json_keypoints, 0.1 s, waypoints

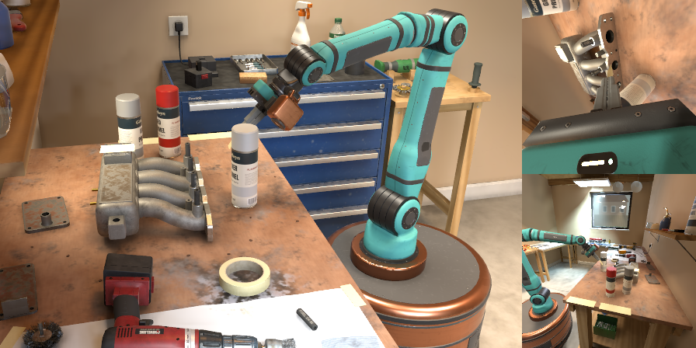R 604 218 1044, 71 10 -69, -70 -3 -72, 0. Base. Camera 819 1645 1614, -16 -88 -44, -99 17 2
{"arm": {"points": [519.0, 206.0, 1126.9, 611.4, 218.8, 1050.7, 597.4, 218.1, 1036.4]}, "base": [0.0, 0.0, 0.000]}

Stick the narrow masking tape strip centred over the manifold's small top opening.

{"arm": {"points": [570.4, 236.7, 1161.6, 658.0, 251.3, 1080.3, 643.3, 250.7, 1066.8]}}
